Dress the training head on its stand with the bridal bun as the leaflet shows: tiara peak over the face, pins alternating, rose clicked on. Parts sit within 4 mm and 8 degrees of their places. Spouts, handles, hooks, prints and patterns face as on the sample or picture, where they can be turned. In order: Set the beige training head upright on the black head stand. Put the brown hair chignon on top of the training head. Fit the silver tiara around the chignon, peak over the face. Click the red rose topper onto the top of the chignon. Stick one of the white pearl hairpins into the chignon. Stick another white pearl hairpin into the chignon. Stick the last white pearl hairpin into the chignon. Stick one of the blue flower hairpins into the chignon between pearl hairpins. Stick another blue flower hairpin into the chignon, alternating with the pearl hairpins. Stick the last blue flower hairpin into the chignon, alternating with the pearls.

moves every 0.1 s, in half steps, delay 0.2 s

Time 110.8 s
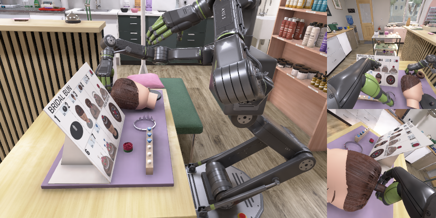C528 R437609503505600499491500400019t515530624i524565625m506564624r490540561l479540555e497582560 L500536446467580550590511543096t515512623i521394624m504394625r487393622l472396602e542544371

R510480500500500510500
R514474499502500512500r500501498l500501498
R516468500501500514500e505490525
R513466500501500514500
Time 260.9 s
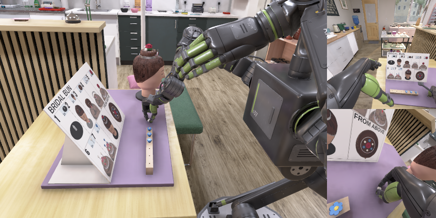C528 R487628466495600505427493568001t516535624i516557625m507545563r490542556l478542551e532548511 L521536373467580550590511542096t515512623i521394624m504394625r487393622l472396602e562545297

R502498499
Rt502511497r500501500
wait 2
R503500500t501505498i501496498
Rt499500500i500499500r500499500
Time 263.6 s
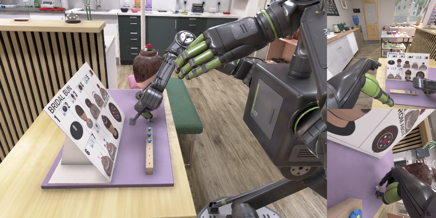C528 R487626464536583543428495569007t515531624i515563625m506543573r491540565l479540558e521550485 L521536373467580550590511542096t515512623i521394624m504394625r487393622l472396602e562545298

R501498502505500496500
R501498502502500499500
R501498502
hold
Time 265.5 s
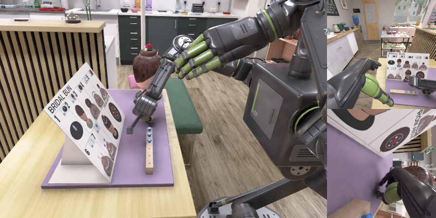C528 R487628464543575550427497568007t515531624i515563625m506543574r491540566l479539560e519553479 L521536373467580550590511542096t515512623i521394624m504394625r487393622l472396602e562545297

hold
hold
hold
hold
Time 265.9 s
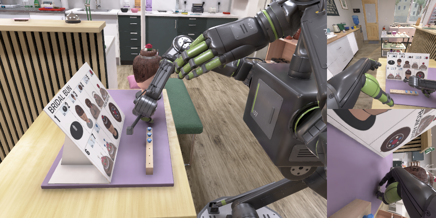C528 R487628464543575550427497568007t514531624i515563625m506543574r491540566l479539560e519553479 L521536373467580550590511542096t515512623i521394624m504394625r487393622l472396602e562545297

hold
Rt501501500
Rt500505500i500496500
R503500503
Rt500505500
Rt500505500i500496500
Rt501502499i500498499
Rt502506498i501494498m500500499r499500498l500500499
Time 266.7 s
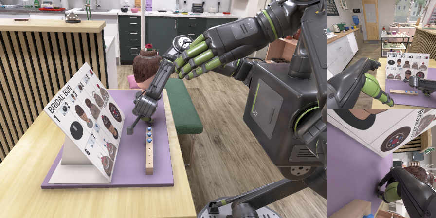C528 R487629464543575550427497568002t514534624i516560625m506543574r491540566l479539560e519553479 L521536373467580550590511542096t515512623i521394624m504394625r487393622l472396602e562545297

Rm500500497r500500497l501500497
Rt501505499i500496499
Rm500500497r500500497
Rm500500497r500500497l500500498
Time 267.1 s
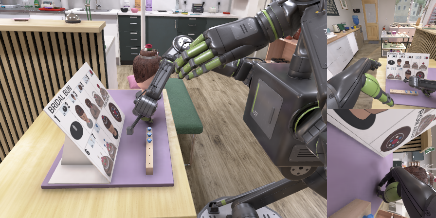C528 R487629465543575550427497568001t514535624i516559625m506543573r490540565l479539559e519553479 L521536373467580550590511542096t515512623i521394624m504394625r487393622l472396602e562545297

Rm500500497l500500498
hold
Rm500500498r500501499l500501498
R501498502
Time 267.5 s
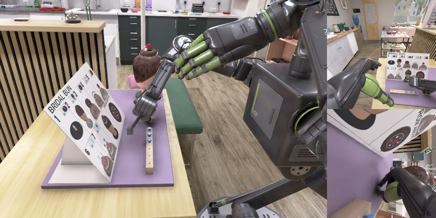C528 R487629464543575550427497568001t514535624i516559625m506544569r490540561l479539555e519553479 L521536373467580550590511542096t515512623i521394624m504394625r487393622l472396602e562545297

hold
R501496502r499501499
hold
R501494502
R501490502
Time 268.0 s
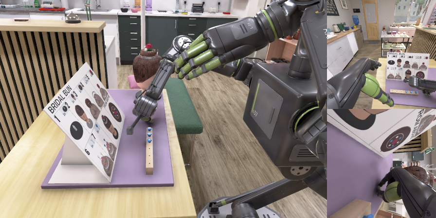C528 R487628464543575550427497568001t514536624i516559625m506544567r490541560l479540554e519553479 L521536373467580550590510542096t515512623i521394624m504394625r487393622l472396602e562545297

R501484502
R503482503
hold
R501496502
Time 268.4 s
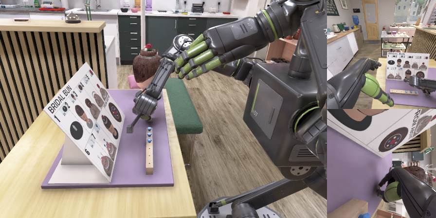C528 R487627464543575550427497568001t515536624i516559625m506544567r490541560l479540554e520552480 L521536373467580550590511542096t515512623i521394624m504394625r487393622l472396602e562545297

hold
hold
Rt501505499i501495499
Rt501506498
Ri501494498m500500499
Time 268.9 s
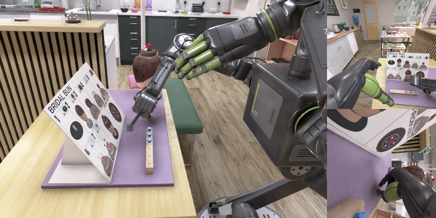C528 R487625465543575550427497568001t515536624i516559625m506544567r490541560l479540554e520551480 L521536373467580550590511542096t515512623i521394624m504394625r487393622l472396602e562545297

R501496502r500501499
R501484502498502501500
R502470506498502504500
R504454515495504509500
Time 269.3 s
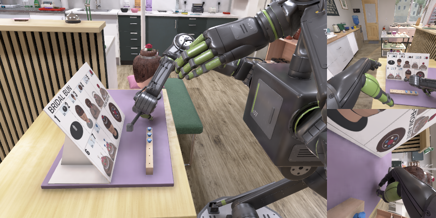C528 R487625465543575550427497568001t515536624i516559625m506544567r490541560l479540554e520551480 L521536373467580550590511542096t515512623i521394624m504394625r487393622l472396602e562545297

R506442523490508513500
R507432533487512519500
R509430542485516523500e539452564
R508432545482516525500e544456567
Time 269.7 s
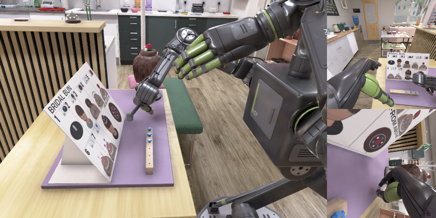C528 R487617467540580545430495571001t515536624i516559625m506544567r490542559l479540554e523545486 L521536373467580550590510542096t515512623i521394624m504394625r487393622l472396602e562545297

R511434545483516527500e548466569
R511438545484518528500e549474566
R511440545484518528500e552478564
R511442545484516528500
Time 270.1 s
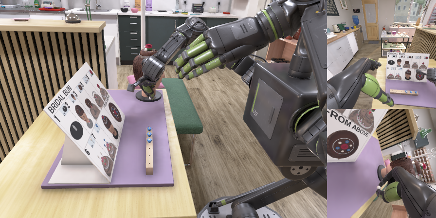C528 R488603475528591530440492579001t515536624i516559625m506544567r490542559l479540554e532536500 L521536373467580550590511542096t515512623i521394624m504394625r487393622l472396602e562545297

R513444544486516527500
R513444544487516529500
R513446544488516530500
R513450544488516530500
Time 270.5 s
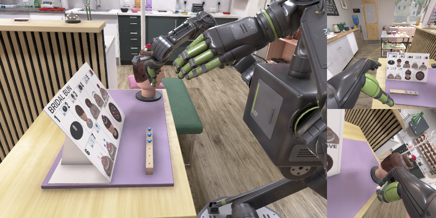C528 R490591485511598517452491587001t515536624i516559625m506544567r490542559l479540554e543533514 L521536373467580550590511542096t515512623i521394624m504394625r487393622l472396602e562545297

R511450545488516530500
R511452545488518530500e550506542
R513452544490518529500
R513454544491516530500
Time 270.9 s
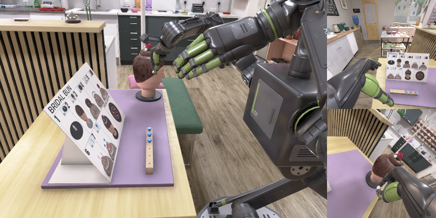C528 R491580494490599507465490593001t515536624i516559625m506544567r490542559l479540554e555534525 L521536373467580550590511542096t515512623i521394624m504394625r487393622l472396602e562545297

R511458545493516532500
R510460546494518531500
R508462545494518531500
R507464543494518531500
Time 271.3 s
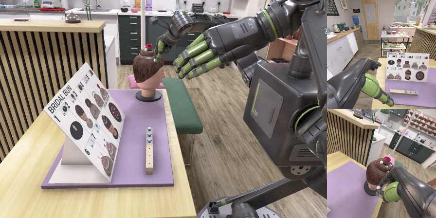C528 R493570503467595503480490597001t515536624i516559625m506544567r490542559l479540554e564537533 L521536373467580550590511542096t515512623i521394624m504394625r487393622l472396602e562545297

R505468545494518531500
R505470547494518531500e529524520
R504474549496520529500
R500480547497520531500
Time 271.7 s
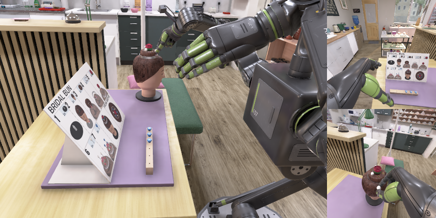C528 R493562513447585504495492600001t515536624i516559625m506544567r490542559l479540554e571543539 L521536373467580550590511542096t515512623i521394624m504394625r487393622l472396602e562545297

R498486548498520530500e511540517
R495492548499518527500
R493498545499518524500
R493500532500514518500
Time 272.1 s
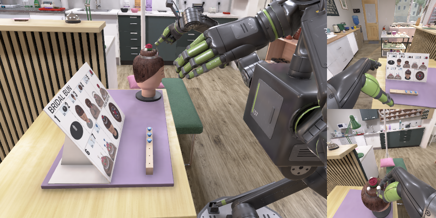C528 R493557525430571510511496599001t515536624i516559625m506544567r490542559l479540554e575550542 L521536373467580550590511542096t515512623i521394624m504394625r487393622l472396602e562545297

R494502521499508511500
R498502510499504506500
hold
hold
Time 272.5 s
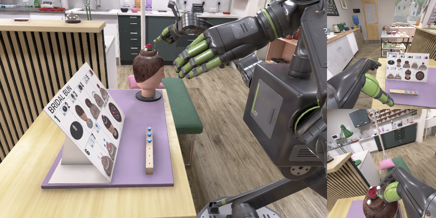C528 R491557533422561517521500598001t515536624i516559625m506544567r490542559l479540554e577555544 L521536373467580550590511542096t515512623i521394624m504394625r487393622l472396602e562545298

hold
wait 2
R499496496
R498496494
hold
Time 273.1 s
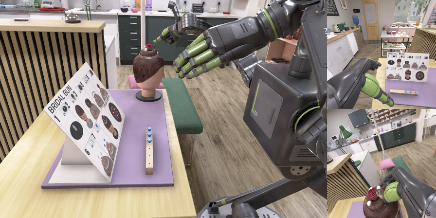C528 R491557533422560518522500598001t515536624i516559625m506544567r490542559l479540554e577555544 L521536373467580550590511542096t515512623i521394624m504394625r487393622l472396602e562545298

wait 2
R502500499
R502502499
R502506499
R502508499
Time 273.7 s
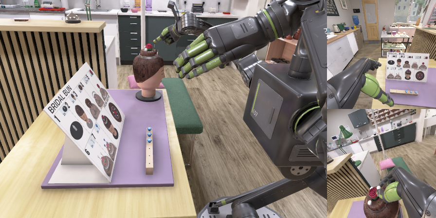C528 R491557532422560517522500598001t515536624i516559625m506544567r490542559l479540554e576555544 L521536373467580550590511542096t515512623i521394624m504394625r487393622l472396602e562545298

R502508499
R500506500
R500504500
R500504497
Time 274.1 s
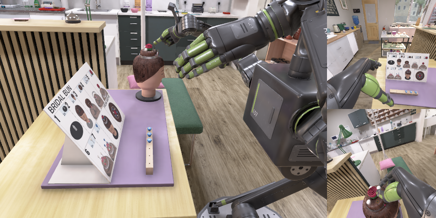C528 R491559532422560518522500598001t515536624i516559625m506544567r490542559l479540554e577556545 L521536373467580550590511542096t515512623i521394624m504394625r487393622l472396602e562545298

R500504497
hold
R500502500
hold
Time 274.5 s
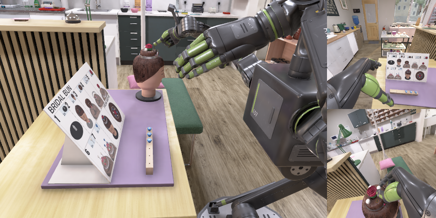C528 R491560533422560518522500598001t515536624i516559625m506544567r490542559l479540554e577556545 L521536373467580550590511542096t515512623i521394624m504394625r487393622l472396602e562545298

hold
R500498497
hold
R500500497
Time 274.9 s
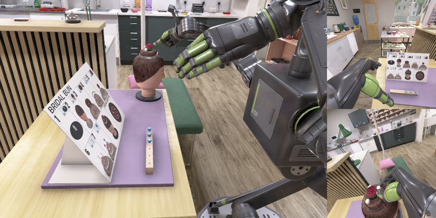C528 R491560533422560517522500598001t515536624i516559625m506544567r490542559l479540554e577557545 L521536373467580550590511542096t515512623i521394624m504394625r487393622l472396602e562545298

R500504500
R500508500t499506499
R499510498
R499512498
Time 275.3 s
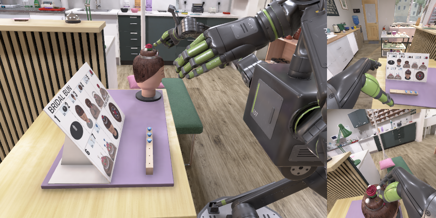C528 R491561533422560517522500598001t515536624i516559625m506544567r490542559l479540554e577557545 L521536373467580550590511542096t515512623i521394624m504394625r487393622l472396602e562545298

R500512500
R500512500
R500510500
R500508500
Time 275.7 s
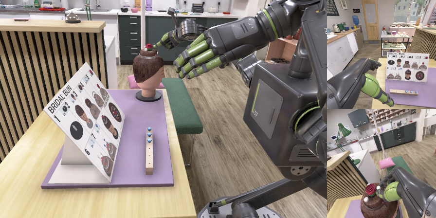C528 R491563532422560518522500598001t515536625i516559625m506544567r490542559l479540554e577558545 L521536373467580550590511542096t515512623i521394624m504394625r487393622l472396602e562545298

hold
R500498500t499507498i501494499
Rt499508497i501493498m500501499r500500499l500500499
R499498498m500501498
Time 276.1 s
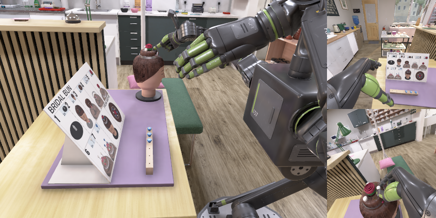C528 R491565533422560517522500598001t515536625i516559625m506544567r490542559l479540554e578559545 L521536373467580550590511542096t515512623i521394624m504394625r487393622l472396602e562545298

Rl500501499
Rt500507498
hold
Rt500506498i501494498
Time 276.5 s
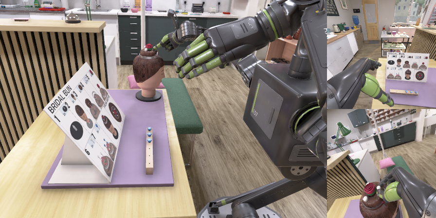C528 R491565533422560517522500598001t515536624i516559625m506545565r490542558l478541553e577559545 L521536373467580550590511542096t515512623i521394624m504394625r487393622l472396602e562545298

Rt500502499i500498499
Rt500499500i500501500
Rt500497500i500503500
Rt500496500i500503500
Rt500497500
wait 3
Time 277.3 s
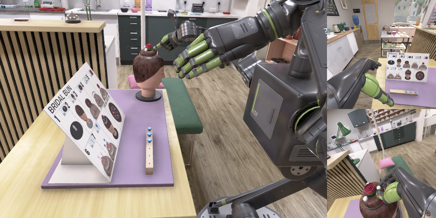C528 R491565533422560517522500598006t515532624i516562625m506545565r490542558l478541553e577559545 L521536373467580550590511542096t515512623i521394624m504394625r487393622l472396602e562545298

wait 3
R502496499
R502488499
R500478500t500499500m500500502r500500502l500500502
R500474503r500500503
R501474507t500499500m500498505r500500504l501497503
R504484515m500499504r500500503l500499503
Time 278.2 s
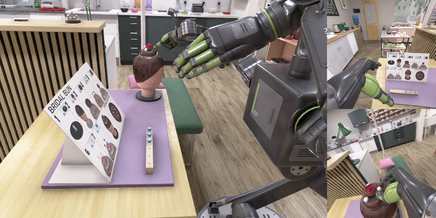C528 R491563533422560517522500598007t515532624i516563625m506545565r490542558l478541553e577558545 L521536373467580550590511542096t515512623i521394624m504394625r487393622l472396602e562545298

R505496519m500500503l500500503
R503506516m500500502r500500502l500500503
R502512509m500500502r500500502
R501512502m500500502
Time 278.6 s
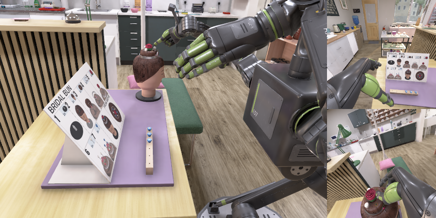C528 R492560536422560517522500598007t515531624i516563625m507543570r490542563l478540557e578559546 L521536373467580550590511542096t515512623i521394624m504394625r487393622l472396602e562545298

R500512500m500500502r500499501l501500501
Rt499499500m500500502r500499501l501500501
Rm500500502
Rt496499500r500499501
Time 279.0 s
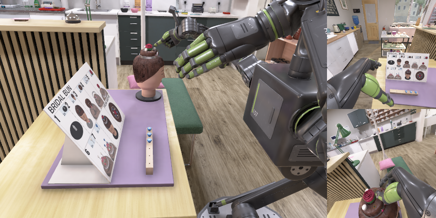C528 R492562537422560517522500598007t517531624i516563625m507543572r490542564l478539559e579561546 L521536373467580550590511542096t515512623i521394624m504394625r487393622l472396602e562545298

hold
R499502498t495497500i499502500
R499492498t495496500
R497480497500500497500t494496500
R498468488500496497500t496496501
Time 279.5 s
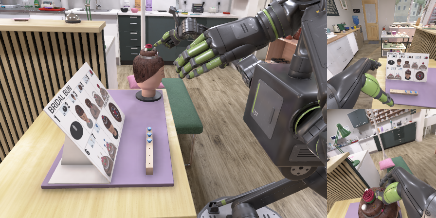C528 R492562537422560517522500598007t517531624i515564625m507543574r490540566l479539560e580561546 L521536373467580550590511542096t515512623i521394624m504394625r487393622l472396602e562545298

R500462474499492496500t501500500
R499470452499486493500
R499484429500480490500t503502500e486466489
R497500414500474487500e487464487
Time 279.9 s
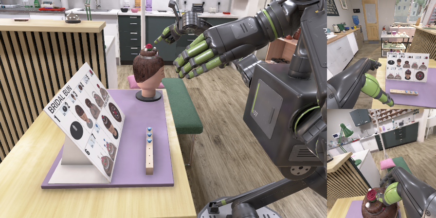C528 R492556533423562514518500598012t513527624i515565625m507543574r490540566l479539560e578558545 L521536373467580550590511542096t515512623i521394624m504394625r487393622l472396602e562545298

R498512406500470484500
R497524404500468484500
R497530404500468484500
R497536407503468485500
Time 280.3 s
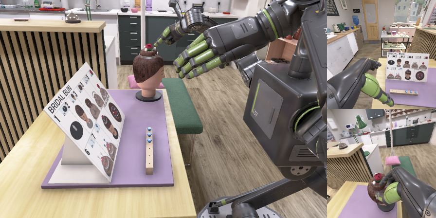C528 R491557514428570499498499600010t515529625i515565625m507543574r490540566l479539560e574550542 L521536373467580550590511542096t515512623i521394624m504394625r487393622l472396602e562545298

R497540407503466485500e476474481
R498542409503468485500
R499544410505468483500
R499548410506468485500
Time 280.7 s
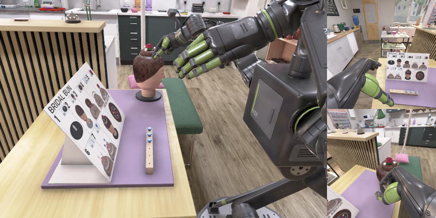C528 R491566493439578484474499597010t515529625i515565625m507543574r490540566l479539560e569545539 L521536373467580550590511542096t515512623i521394624m504394625r487393622l472396602e562545298

R499550413504470486500e460480470
R499552413505470488500e458478464
R497552414507470486500e452480457
R497554414507470486500e448486455
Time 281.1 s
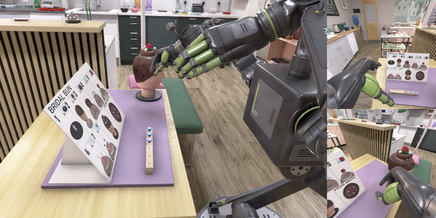C528 R492578474453585475453499588010t515529625i515565625m507543574r490540566l479539560e560541533 L521536373467580550590511542096t515512623i521394624m504394625r487393622l472396602e562545298

R497554414508470488500e447488451
R499554413508470491500
R500554415508472491500
R500556415508472491500
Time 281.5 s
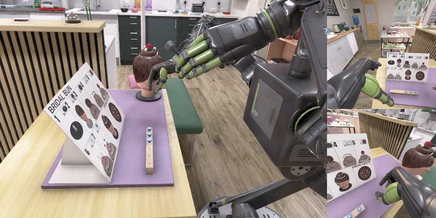C528 R492590455467590472434499575010t515529625i515565625m507543574r490540566l479539560e549537522 L521536373467580550590511542096t515512623i521394624m504394625r487393622l472396602e562545298

R500554415508472491500e447504432
R499552416508472491500e452504428
R500552418509474492500
R500546425506476495500
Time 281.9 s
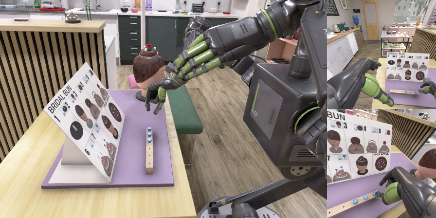C528 R492602436479594473420500560010t515529625i515565625m507543574r490540566l479539560e537537509 L521536373467580550590511542096t515512623i521394624m504394625r487393622l472396602e562545298

R501536438505480496500
R501526458503486497500
R501516473502492499500
R501506489502496499500
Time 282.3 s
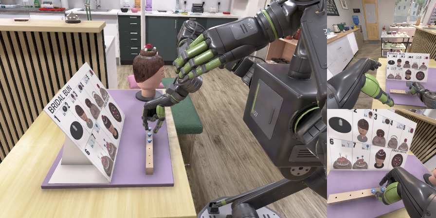C528 R492612421488596475411501546010t515529625i515565625m507543574r490540566l479539560e528540494 L521536373467580550590511542096t515512623i521394624m504394625r487393622l472396602e562545298

R502500496
hold
hold
hold
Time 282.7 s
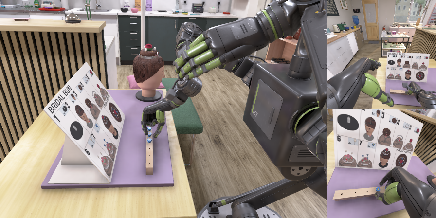C528 R492614418490597476410501543010t515529625i515565625m507543574r490540566l479539560e526542491 L521536373467580550590511542096t515512623i521394624m504394625r487393622l472396602e562545298

hold
R501498504
R502498506
hold
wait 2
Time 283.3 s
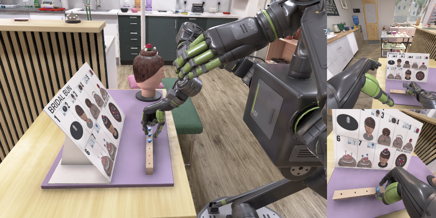C528 R492614419490596476410501544010t515529625i515565625m507543574r490540566l479539560e526542491 L521536373467580550590511542096t515512623i521394624m504394625r487393622l472396602e562545298

R497506505498500501500e501500502
R494516508
R497520505
R498520501
R500518500
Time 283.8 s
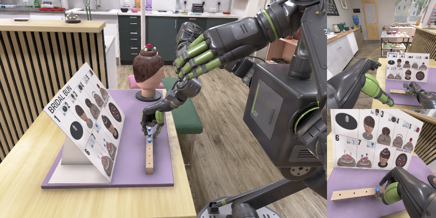C528 R491616419489596475410501544010t515529625i515565625m507543574r490540566l479539560e526542492 L521536373467580550590511542096t515512623i521394624m504394625r487393622l472396602e562545298

R501514502
R501508502
hold
hold
